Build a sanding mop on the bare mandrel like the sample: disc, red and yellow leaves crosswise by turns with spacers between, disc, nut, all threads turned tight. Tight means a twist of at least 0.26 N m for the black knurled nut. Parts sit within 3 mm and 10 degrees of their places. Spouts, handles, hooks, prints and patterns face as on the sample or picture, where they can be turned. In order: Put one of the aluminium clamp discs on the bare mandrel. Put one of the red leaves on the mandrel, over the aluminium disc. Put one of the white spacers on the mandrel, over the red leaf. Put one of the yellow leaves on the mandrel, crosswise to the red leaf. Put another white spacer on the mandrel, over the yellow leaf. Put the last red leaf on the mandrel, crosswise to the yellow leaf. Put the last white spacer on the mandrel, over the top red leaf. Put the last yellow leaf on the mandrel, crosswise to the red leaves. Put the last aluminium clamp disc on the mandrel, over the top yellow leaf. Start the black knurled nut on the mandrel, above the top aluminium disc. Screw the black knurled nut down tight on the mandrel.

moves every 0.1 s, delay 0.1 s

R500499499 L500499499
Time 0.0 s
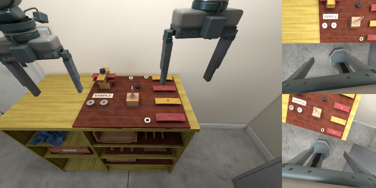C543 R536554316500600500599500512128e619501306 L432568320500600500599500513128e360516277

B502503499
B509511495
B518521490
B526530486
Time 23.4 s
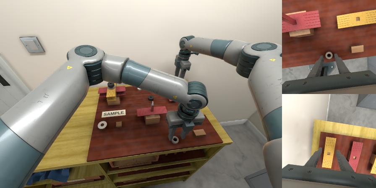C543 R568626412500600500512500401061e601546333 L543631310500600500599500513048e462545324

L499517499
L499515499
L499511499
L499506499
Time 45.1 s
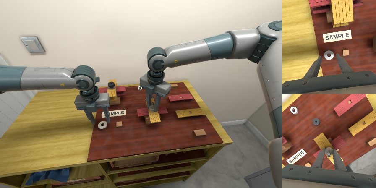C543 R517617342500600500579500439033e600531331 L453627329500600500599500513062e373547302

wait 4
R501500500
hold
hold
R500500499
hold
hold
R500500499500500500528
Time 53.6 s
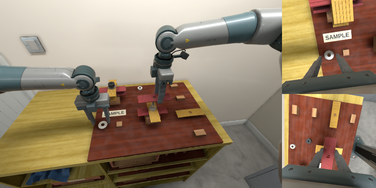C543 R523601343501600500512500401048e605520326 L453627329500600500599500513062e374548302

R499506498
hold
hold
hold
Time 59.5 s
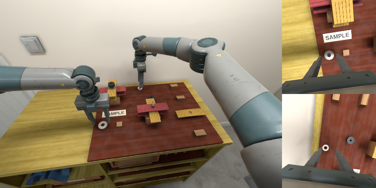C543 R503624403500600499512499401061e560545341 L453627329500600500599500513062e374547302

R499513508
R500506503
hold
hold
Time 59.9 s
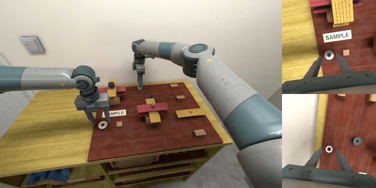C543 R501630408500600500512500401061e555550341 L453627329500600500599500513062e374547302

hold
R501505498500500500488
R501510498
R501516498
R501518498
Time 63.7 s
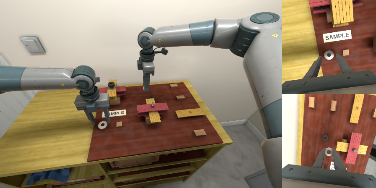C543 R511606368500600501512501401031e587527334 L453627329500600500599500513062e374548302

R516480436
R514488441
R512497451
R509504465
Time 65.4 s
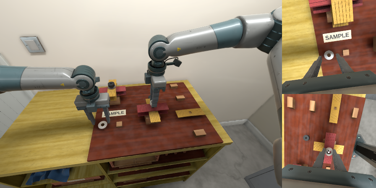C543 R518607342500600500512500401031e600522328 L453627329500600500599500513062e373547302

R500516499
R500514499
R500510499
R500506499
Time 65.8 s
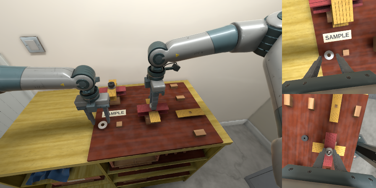C543 R518612342500600500512500401031e600525330 L453627329500600500599500513062e373547302

hold
hold
hold
R501500499500500500530
hold
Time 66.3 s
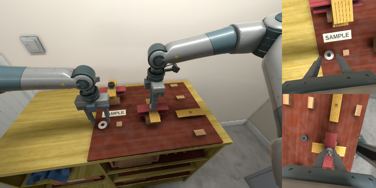C543 R518613342500600500512500401031e600526330 L453627329500600500599500513062e374547302

hold
hold
R500497498
R500494499
R503489499
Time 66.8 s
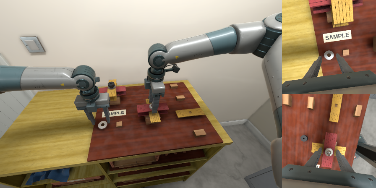C543 R518613342500600500512500401061e600526330 L453627329500600500599500513062e373547302

R509483500
R521482501e520492489
R535485503e532495484
R548493504e544502479
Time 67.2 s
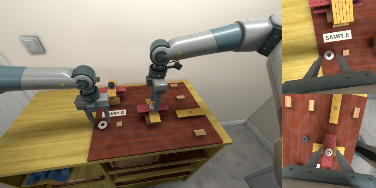C543 R520609342500600500512500401061e603524328 L453627329500600500599500513062e374547302

R558503505e550511476
R563510506e553517473
R566515506e552520471
R566518506e550521469
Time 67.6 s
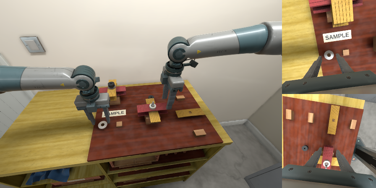C543 R535608344500600500512500401061e618526320 L453627329500600500599500513062e373548302

R565520506e547522468
R563522506e543523468
R561524506e540524468
R555525505e532521472
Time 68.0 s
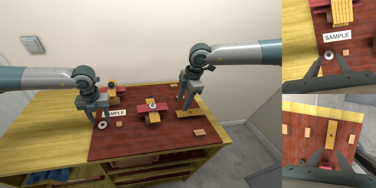C543 R556615346500600500512500401061e634533309 L452627329500600500599500513062e373547302

R546524504
R533520503
R520515501
R510510500
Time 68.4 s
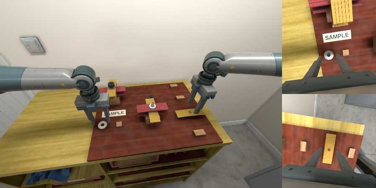C543 R574623348500600500512500401061e644540300 L452627329500600500599500513062e373548302

hold
R501501499
R500499499
hold
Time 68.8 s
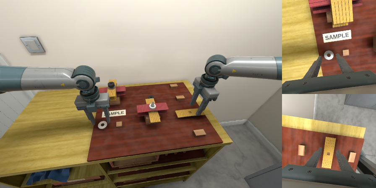C543 R578627348500600500512500401061e645541299 L452627329500600500599500513062e373548302

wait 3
R498498500
hold
hold
R498499499
hold
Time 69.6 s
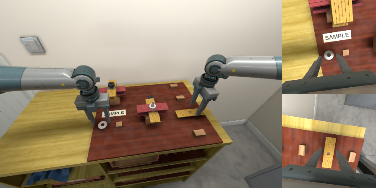C543 R578626348500600500512500401061e645541299 L452627329500600500599500513062e373548302

hold
hold
R500504498
R500509498
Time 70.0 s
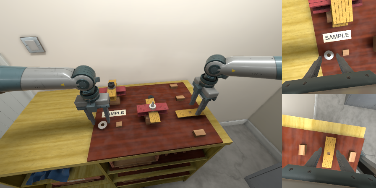C543 R577626348500600500512500401061e645541300 L452627329500600500599500513062e373548302

R500515498
R499518498
R499516498
R499512498
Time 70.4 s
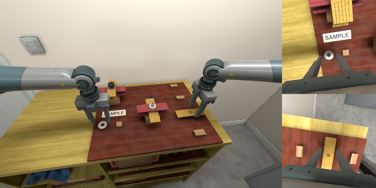C543 R577632348500600500512500401061e645543300 L452627329500600500599500513062e373548302

hold
hold
hold
hold
R500499499500500500489
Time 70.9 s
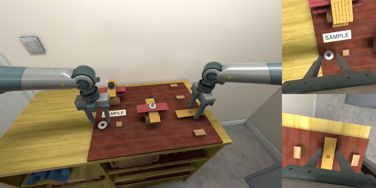C543 R577634348500600500512500401061e644545301 L452627329500600500599500513062e373548302

hold
hold
hold
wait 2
R499499499501500500497
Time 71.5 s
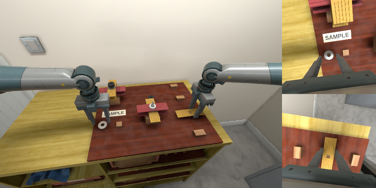C543 R577634348500600500512500401050e644545300 L452627329500600500599500513062e373548302

hold
R499498499
hold
R499496499
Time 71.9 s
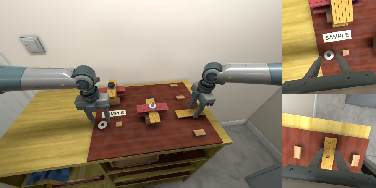C543 R577634348500600500512500401048e645545300 L452627329500600500599500513062e373548302

R499493499
R499486499500498500500
R498476499500495500500e498488500
R495466499500490500500
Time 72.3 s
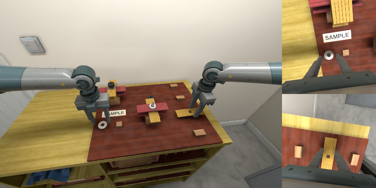C543 R577632348500600500513500401048e645544300 L452627329500600500599500513062e373548302

R490458499500484500500
R483454498500479500500
R475454498500477500500
R467458497500476500500
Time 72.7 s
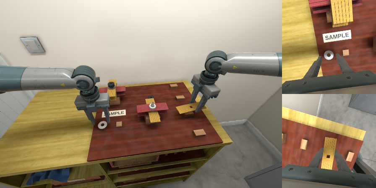C543 R575620348500600500528500404048e644539300 L452627329500600500599500513062e373548302

R461464497499475499500e472477524
R456469497500475499500e469478526
R453474497500475500500e466479527
R450478497500475500500e464483528
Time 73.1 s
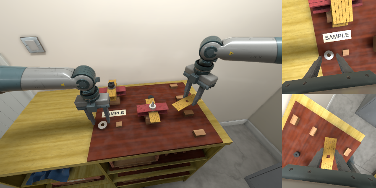C543 R563608348500600500553500415048e637531306 L452627329500600500599500513062e373548302

R449482497500475500500e461484528
R448486497500475500500e460487528
R448489498500475501500e459490527
R449493497500475501500e458493526
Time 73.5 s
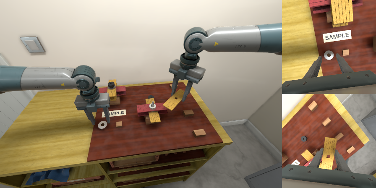C543 R549602347501600500573500431048e625525315 L452627329500600500599500513062e373548302

R451495497500475500500e458495525
R454498497500475500500e460498523
R458499497500476500500e462501521
R463501497500476501500e468502517
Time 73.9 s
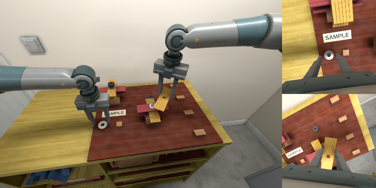C543 R531600347501600500591500458048e612523323 L453627329500600500599500513062e373547302

R470502498500476501500
R477502498500476501500
R484503498500475500500
R489504498500477500500
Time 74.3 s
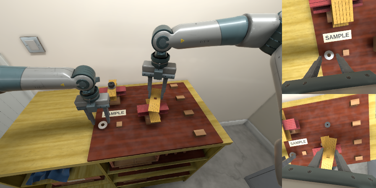C543 R520600347500600500599500484048e603524328 L453627329500600500599500513062e374548302

R494506499500480500500
R497507499500485501500
R499508499
R500506499501495500500
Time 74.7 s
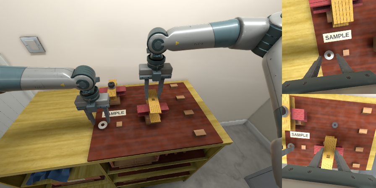C543 R517603346500600500600500508048e600526330 L453627329500600500599500513062e374548302

hold
R500501499
R500500499500500500500
hold
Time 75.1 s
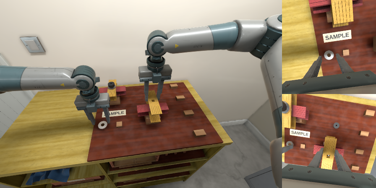C543 R517604346500600500599500513048e600527330 L453627329500600500599500513062e373548302

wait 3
R501499499
hold
hold
R501503499
R501507500
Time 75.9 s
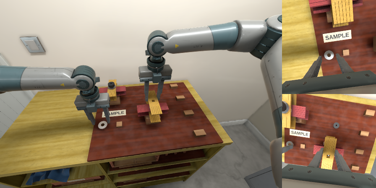C543 R517604347500600500599500513048e600527330 L453627329500600500599500513062e373548302

R501512500
R501513500
R501511499
R500508499
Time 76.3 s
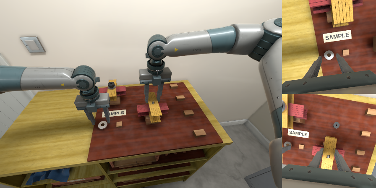C543 R517608347500600500599500513048e600529331 L453627329500600500599500513062e374548302

hold
R500502499
hold
hold
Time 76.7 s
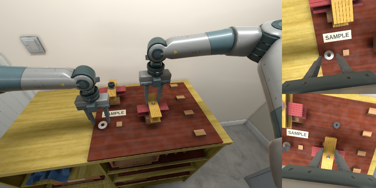C543 R517610347500600500599500513048e600531331 L453627329500600500599500513062e373548302

hold
R500502499e497500501 L500504499
R500505499e497500501 L501509500
R500507499e497504502 L501516500
R500507499e498505502 L501518500
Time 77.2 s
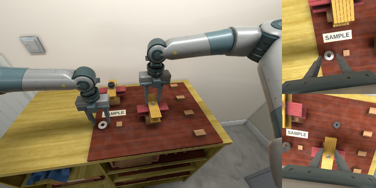C543 R517611347500600500599500513048e600531331 L453629329500600500599500513062e374548302

R500505499 L500516499
L500512499
hold
hold
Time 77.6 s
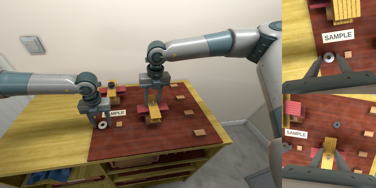C543 R517613347500600500599500513048e600532331 L453634329500600500599500513062e374552303

hold
hold
R500499499500500500513 L500499499500500500480
hold
hold
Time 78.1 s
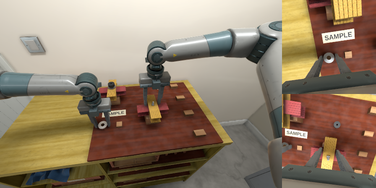C543 R517613347500600500599500513059e600532331 L453635329500600500599500513053e374552303

hold
hold
L501499499501500500496
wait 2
L500499499
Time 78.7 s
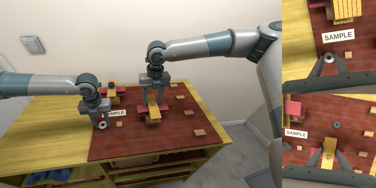C543 R517613347500600500599500513061e600532331 L453635329500600500599500513045e374552303

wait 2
R501496499 L500496499
R501491499 L501491499
R504481503500499500500 L507483500
R509474508 L514475502
R518474518500497500500 L527468504
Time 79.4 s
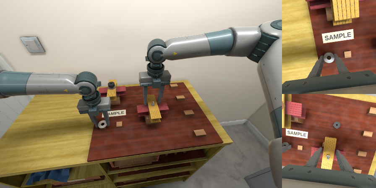C543 R517610347500600500599500513061e600530331 L453633329500600500599500513045e374551303

R527480529500496500500 L538463506
R536494539500495500500 L548461508
R541508546500494500500e520513494 L554461509e547476527
R544521549500494500500e518519496 L557462510e552476526
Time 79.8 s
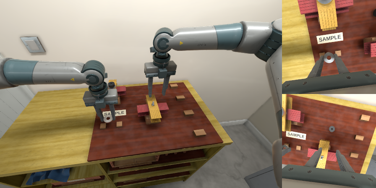C543 R525604356500600500599500517061e605529329 L464622331500600500599500513045e383545309

R543528549501494500500e515522498 L559464510e554477524
R542533546501494500500e511525500 L559466510e556479522
R539536543501494499500 L560468510e558482520
R533535536501494499500 L561470510e559483517
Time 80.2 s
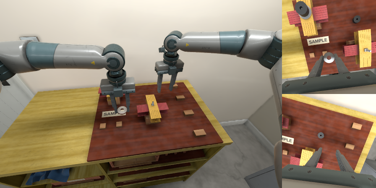C543 R538612372499600499597501524061e611536327 L482610335499600500599501513045e400536317

R525532529501495499500 L561472511e560487515
R517525519 L561478510e560489512
R509516511501498500500 L558485510e558494510
R504508505 L548496508
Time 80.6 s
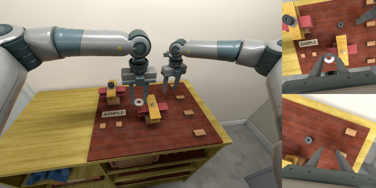C543 R548623382500600499596500529061e612543327 L503601339499600500599501513045e420531322

L536504506
L522509503
L510510501
R498499498 L503507499
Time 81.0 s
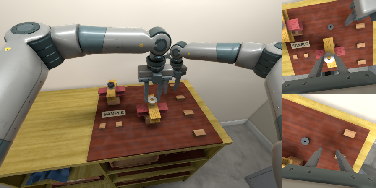C543 R549625384500600500595500530061e612544327 L516601341499600500599501513045e433531324

hold
hold
hold
hold
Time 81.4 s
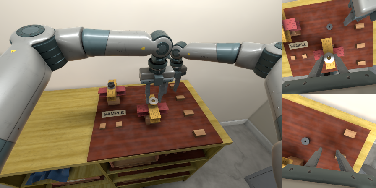C543 R549625384500600500595500530061e612544327 L517603341500600500599500513045e435532324

hold
hold
R498498499 L498499499
hold
L498499499
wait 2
L498502500
L498505501
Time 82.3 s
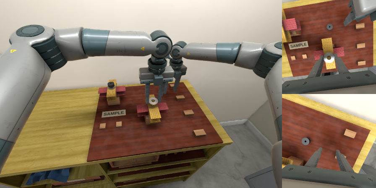C543 R549625384500600500595500530061e612544328 L517603341500600500599500513045e434532324

L498509501
L499511501
L499512500
L499512499
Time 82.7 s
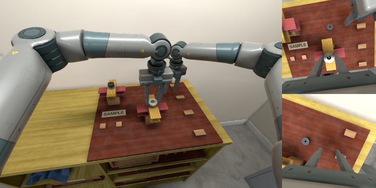C543 R549625384500600500595500530061e612544328 L517605342500600500599500513045e434534324

L499510498
L499508498
hold
L499502499
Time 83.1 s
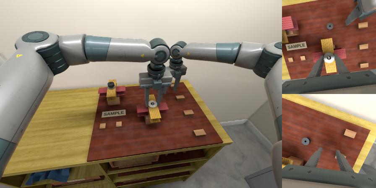C543 R549625384500600500595500530061e612544328 L517609342500600500599500513045e434536325

hold
hold
L499500499500500500514
hold
